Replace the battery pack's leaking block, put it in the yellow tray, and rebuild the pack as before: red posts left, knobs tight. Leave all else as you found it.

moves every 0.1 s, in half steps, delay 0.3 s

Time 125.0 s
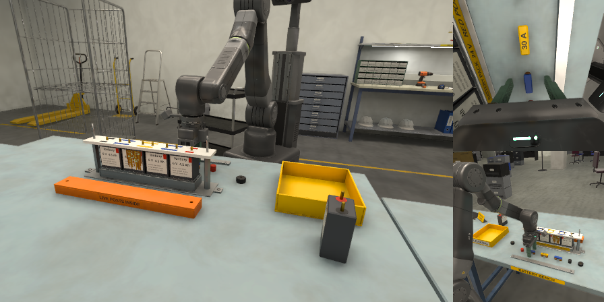C519 R474578435500600500526500597066e517456487

R495400497
R482398487
R466410473
R445436456
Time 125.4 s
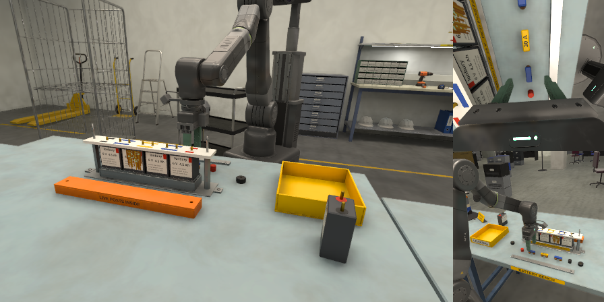C519 R474563435500600500526500597066e521453493

R429462442
R419486433
R421504433
R433524443
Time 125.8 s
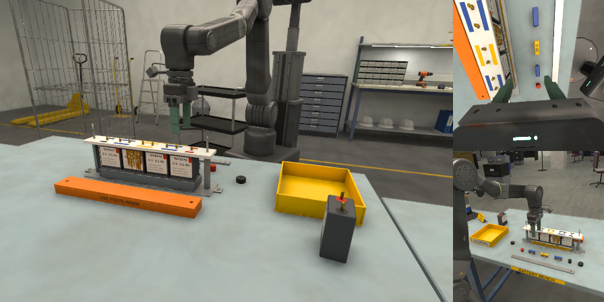C519 R467547429500600500526500597066e520452495

R451536459
R475538481
R493532497
R502516502
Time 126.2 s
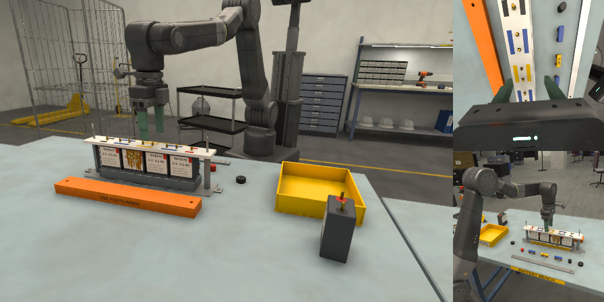C519 R449549413500600501526499597066e509461481

hold
hold
R500498502500500500460
R500498502500500500460
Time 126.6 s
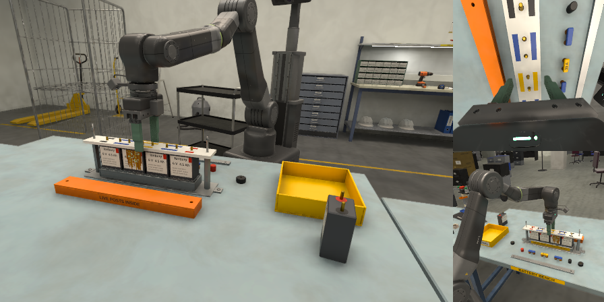C519 R447554412500600500526500597066e506465477

R500500502500500500460
hold
R500498502498500500490
R500498502498500500490
R502498502500500500490
R502484502
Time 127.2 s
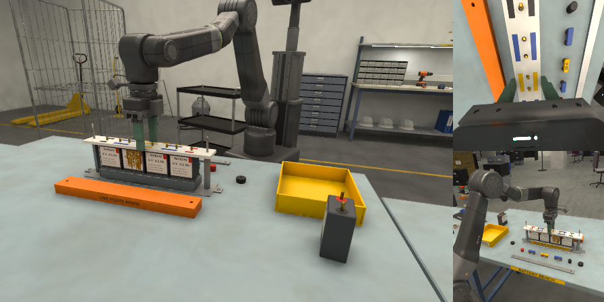C519 R447554412500600500526500597051e506465476

R500462502
R500446502
R502440500
R505440491
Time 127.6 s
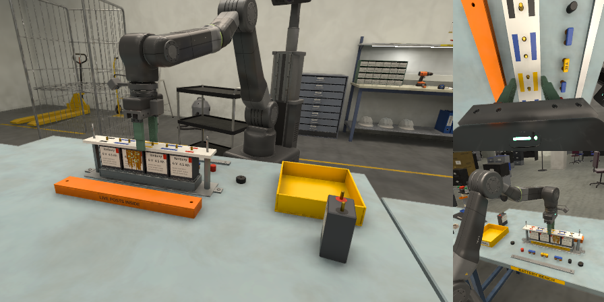C519 R447554412500600500526500597051e506465477

R511440480
R523462450
R535494422
R540516403
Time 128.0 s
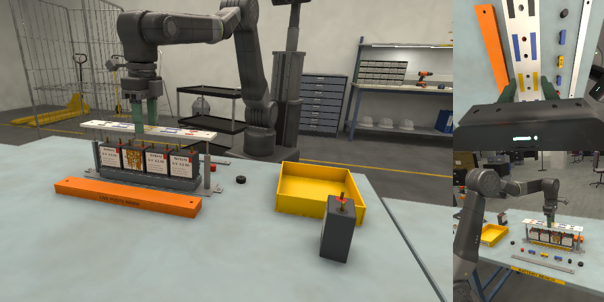C519 R447541411500600501526500597051e507463479

R542522401
R542520403
R542520405
R541524405
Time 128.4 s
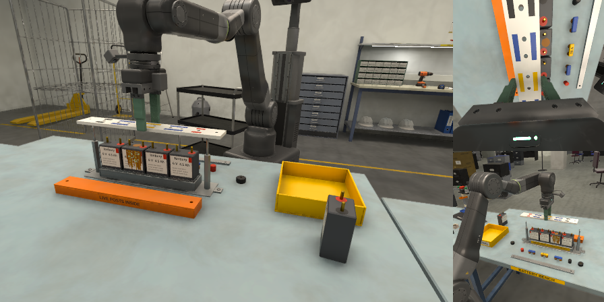C519 R454538396500600501526499597051e509468469

R541528407
R536542416
R532562427
R523582448
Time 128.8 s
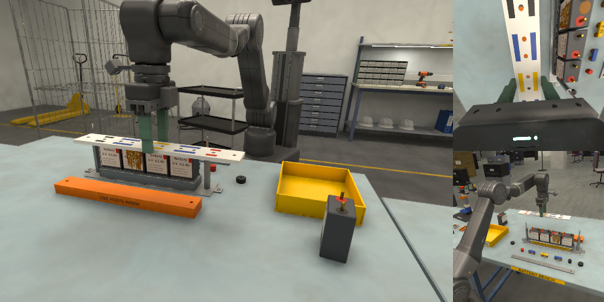C519 R463543374500600501526500597051e510482454

R514596470
R504596489
R500588500
R500564502
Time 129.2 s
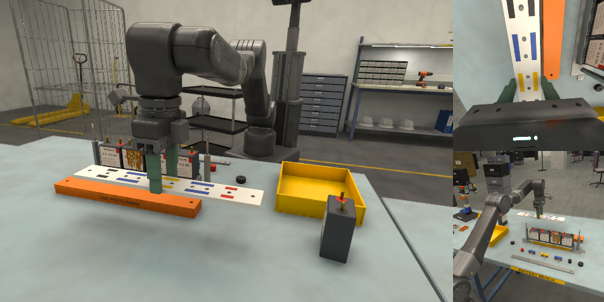C519 R470557358500600501526499597051e512499441

R501540504
R501518504
hold
hold
